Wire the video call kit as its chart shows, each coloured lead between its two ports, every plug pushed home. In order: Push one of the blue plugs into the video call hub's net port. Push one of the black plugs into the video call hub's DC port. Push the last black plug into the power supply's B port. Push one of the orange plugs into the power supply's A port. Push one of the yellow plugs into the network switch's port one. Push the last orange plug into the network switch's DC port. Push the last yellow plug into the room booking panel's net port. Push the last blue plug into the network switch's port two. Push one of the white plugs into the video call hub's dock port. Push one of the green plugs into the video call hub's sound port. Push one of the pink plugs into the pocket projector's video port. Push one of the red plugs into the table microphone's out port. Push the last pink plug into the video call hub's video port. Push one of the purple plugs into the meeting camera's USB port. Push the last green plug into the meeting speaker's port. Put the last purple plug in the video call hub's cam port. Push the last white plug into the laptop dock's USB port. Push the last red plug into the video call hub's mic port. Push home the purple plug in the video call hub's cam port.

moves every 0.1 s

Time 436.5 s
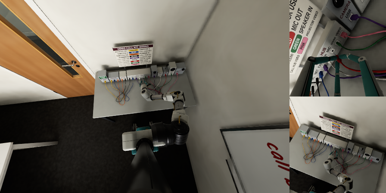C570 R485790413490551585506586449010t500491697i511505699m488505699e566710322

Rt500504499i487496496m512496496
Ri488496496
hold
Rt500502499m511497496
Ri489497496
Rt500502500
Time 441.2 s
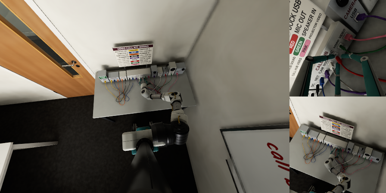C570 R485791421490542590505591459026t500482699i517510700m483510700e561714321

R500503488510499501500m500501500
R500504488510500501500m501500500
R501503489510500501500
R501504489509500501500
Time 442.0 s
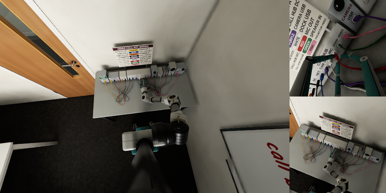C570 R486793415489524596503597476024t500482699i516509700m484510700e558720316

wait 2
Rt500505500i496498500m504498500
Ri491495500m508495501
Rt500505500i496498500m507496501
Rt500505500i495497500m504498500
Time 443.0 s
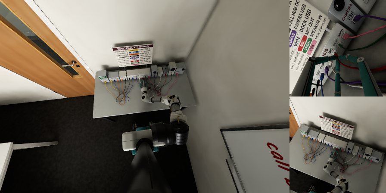C570 R485793415489524596503597476004t500491698i508504699m493504699e558720316

Rt500506498i489495496m511494496
Rt500506498i488494495m512494495
Ri489495496m511494496
Rt500505499i490495496m510495496
hold
Rt500504499i491496497m509495496
Rm510495496
Rm509495497
R499498500m509495496
R499497502
R498496504e500495505
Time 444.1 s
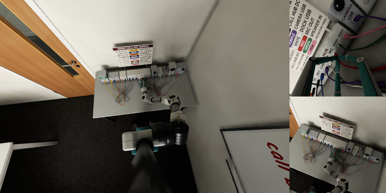C570 R485792415489524596503597476003t500492698i508503699m494503700e558720317

R498496506e498495506
R498496507e497496505
R498497508
R498497509
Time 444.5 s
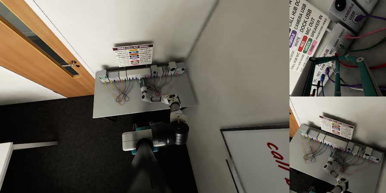C570 R485792417488524596503597476003t500492698i508503699m494503699e557718318

R498498508
R499497509
R499497511t500504499i490495496m510494496
R499497512t500504499i489494496m511494496
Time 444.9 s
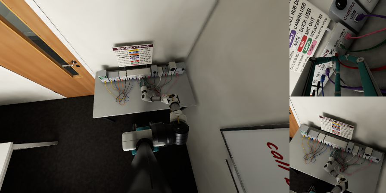C570 R484792418488524596503597476003t500493698i507504699m493504699e556718319

R499497514t500505499i488493495m512493495
R498497513m513492495
hold
R499497506
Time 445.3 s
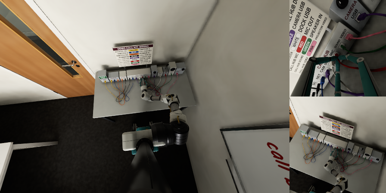C570 R484792421488524596503597476002t500493698i507504699m494504699e555718319

hold
Ri489494496m512493496
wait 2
Rt500504499i490494496m511493496
Rt500503499m510494496
hold
Ri491495496
Ri490494496
Rt500504499i489494496m511493495
Rt500505499i488493496m512492495
Ri487493495m513492494
R500497504t500504499i489494496m511493496
R500497502t500494500i500500498m500500498
R500498500t500483502i512507500m487507500
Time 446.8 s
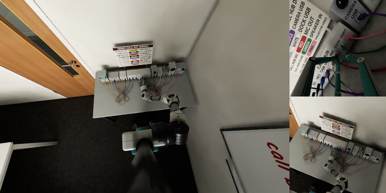C570 R485791421488524596503597476005t500492697i508505698m493505699e555718319

R500497498t500478502i517510500m482510500
R500497495t500483502i517510501m481510501
R500496491i509505500m486508500
R500492489t500498500i503501500m490506500
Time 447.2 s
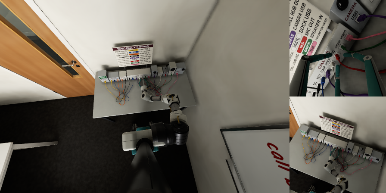C570 R485791420489524596503597476045t500471700i525515699m475514699e556718318

R500486486
R504478483499499499500
R509469482497498499500m499501501
R516465485494496498500m501499501e544473506
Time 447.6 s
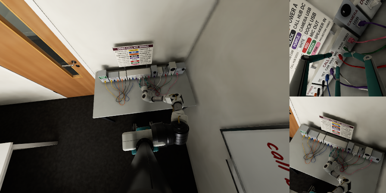C570 R487784414488526596504596474050t500471699i525514699m469518700e564715318

R519466491489494497500m505497500
R520470496486492496500m505497500
R519474500483491496500
R519478502482491495500m502499500
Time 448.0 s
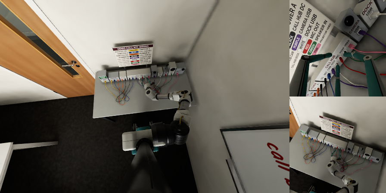C570 R493775413481542589511591459046t500471699i525514699m474515700e579703321

R519480504482490495500
R520481505482490495500
R522480508482490495500
R523480509484492496500
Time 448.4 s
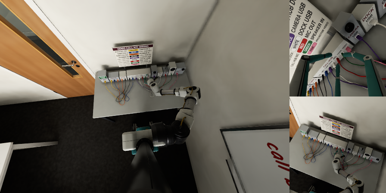C570 R500771414475561575521580443046t500471699i525514699m475515700e589688323

R522482509487494497500
R518487507492496498500
R511491504
R505495501498499500500
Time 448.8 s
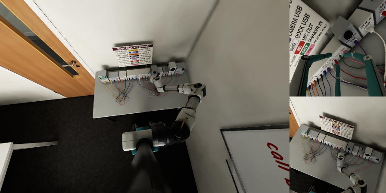C570 R505767416473568568526574438046t500471699i525514699m475515700e593677324

R501498499499500500500
hold
hold
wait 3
R487502497501501500500t500505500i496498501m505497500
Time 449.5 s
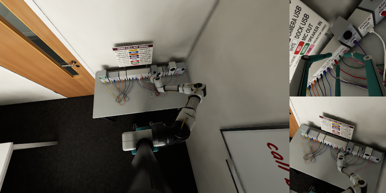C570 R505767416473568568525573437046t500471699i525514699m475515700e594676324

R474506494503502500500
R458512491507506501500t500505500i496498500
R447516488512511503500t500505500i495498500m504498500e459545508
R442518486515514504500t500506498i491495497m508495497
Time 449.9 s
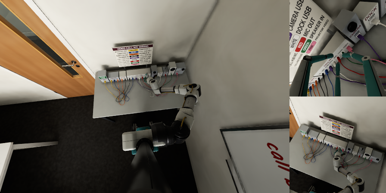C570 R497770415475565572523576439036t500476699i522512700m479512700e585685327

R441518486517515505500t500501500i498499500m502499500
R439519486516514504500t500504499i495497498m505497498
R438521488514513504500t500509498i489494497m511494497
R444522493510509503500t500501500i499499500m501499500
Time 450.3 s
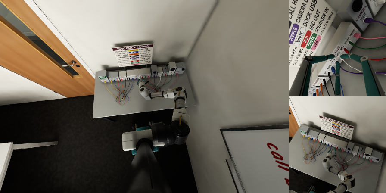C570 R475777411486548586509587452018t500483698i513507697m487507697e564703327

R455522499t500496501i505503502m495503502e446525496
R471519505t500493502
R485516508
R494510507
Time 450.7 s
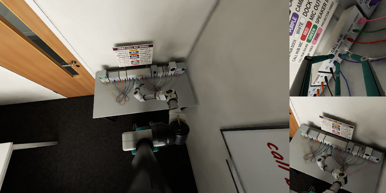C570 R465783413490544589505590456028t500479699i517510699m483510699e549710326

hold
hold
hold
hold
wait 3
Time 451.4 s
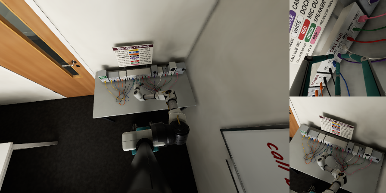C570 R464785414489544589505590456028t500479699i518510699m483510699e548711326

R500506501506500500500t500501500i498499500m502499500
R501514503512500501500t500506499i492496498m507496498
R502521503516500501500t500501500i498499500m502499500
R501521502517500502500i501501501m498501501
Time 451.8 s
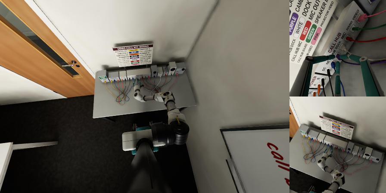C570 R465788415489535593504594466018t500483699i513508698m487508698e544715323

R500517501512499501500i504502501
R499513500507499501500
R499507500
Ri501501500
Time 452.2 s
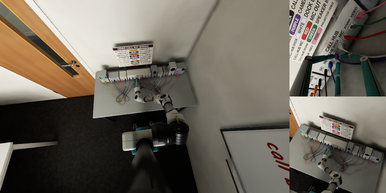C570 R465793416488524596503597476025t500481699i516509699m483510700e539720319

hold
R499500499
hold
Ri501501501
Rt500505500i496498500m506497499
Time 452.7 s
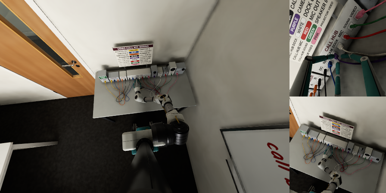C570 R465793416488524596503597476026t500481699i517510699m483510700e538720319

Rt500510500i491495500m509494499
Rt500503499i494497498m506496498
Rt500512495i483490493m517490493
Rt500503500i498499500m502499500
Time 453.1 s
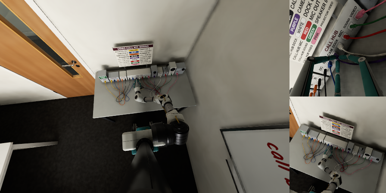C570 R465793416488524596503597476006t500488698i508505697m493504697e538720319

Rt500506499i493496498m506497498
Rt500515495i481489491m518490492
Rt500526488i467480481m532482482
Rt500523490i470482484m529483485
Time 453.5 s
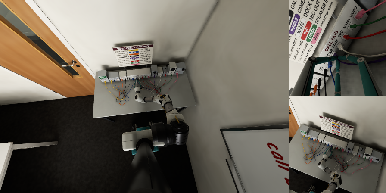C570 R465793416488524596503597476001t500492697i506504698m495503697e539720319

Rt500522491i472483485m527484486
Rt500521491m526485486
Rt500520492i473484486m525486487
Ri474485487m524486488
Rt500519492
Ri475485487m523487488
Ri475486488
Rt500518493
hold
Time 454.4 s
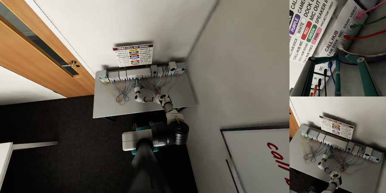C570 R465793416488524596503597476001t500492697i506504698m495503697e538720319

R499498500
R498497501
R497496501
R496495502i476486488m522487489
R496495504
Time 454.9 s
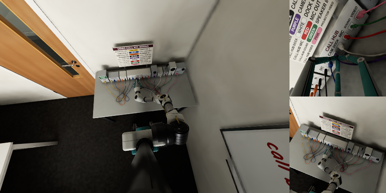C570 R464793416488524596503597476001t500492697i506504698m496503697e538720319

R497495506
R498495508
R498495510
R498495511
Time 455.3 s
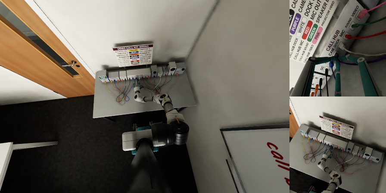C569 R463792417488525596503597476001t500493697i507504698m496503697e538720320

hold
hold
hold
hold
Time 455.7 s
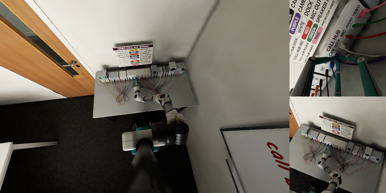C570 R463792418488525596503597476001t500493697i507504698m496504697e537719320

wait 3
R500496503t500513495i479487490m518488491
R501496500t500499499i495496497m503497497
R501497499t500484502i512506501m486507501
R501496498t500479503i518510502m480511503
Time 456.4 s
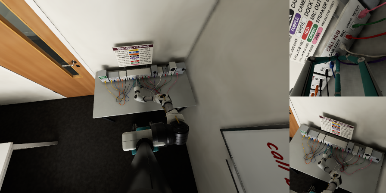C570 R464792417488525596503597476005t500489697i507505697m493504696e538719319

R500495494t500480503i521511503m478512503
R500493491t500491501i511506502m489506502
R501488487t500498500i503502500m497502500
R503481485
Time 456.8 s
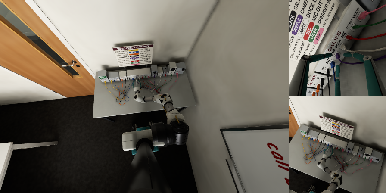C570 R464790416488524596503597476047t500470700i526515700m474515700e540719320

R508471481e528488509
R515462479
R528458479500501500500
R540459482498503500500
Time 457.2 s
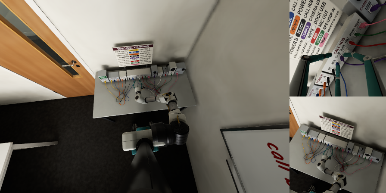C570 R469779409488525596503597475046t500471700i525515699m475515700e552714322

R550463486496506500500
R556469491493508501500e552478499
R559474495490511501500e548477498
R560477497488514501500e543477497
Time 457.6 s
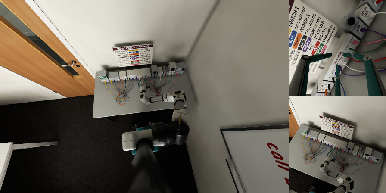C570 R484770405494530595501595470046t500471700i525515699m475515700e570707323

R560480498486516501500e539479496
R560480498485517501500
R560480499485517501500
R561480499486516501500
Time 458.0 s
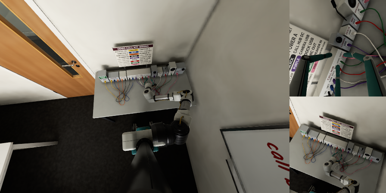C570 R508763404512547587491588453046t500471700i525515699m475515700e583700321

R560481499488513500500
R558482499490511500500
R550485498e532478487
R539488498497504500500
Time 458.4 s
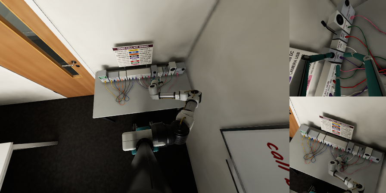C570 R527759404522557579485582445046t500471700i525515699m475515700e594693317

R524492498
R511496499499501500500
R502498499
hold
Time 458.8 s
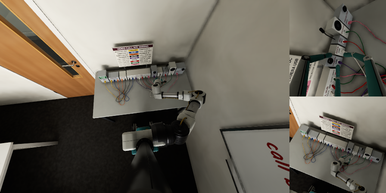C570 R535757404523559577483581444046t500471700i525515699m475515700e598690315

hold
hold
hold
hold
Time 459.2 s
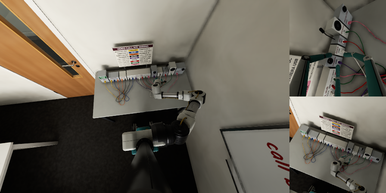C570 R535757404524559577483581443046t500471700i525515699m475515700e598690315

hold
hold
hold
hold
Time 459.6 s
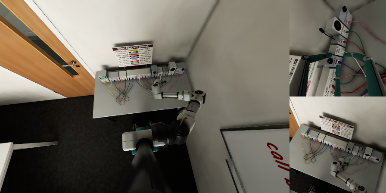C570 R535757404524559577483581444046t500471700i525515699m475515700e598690315

done
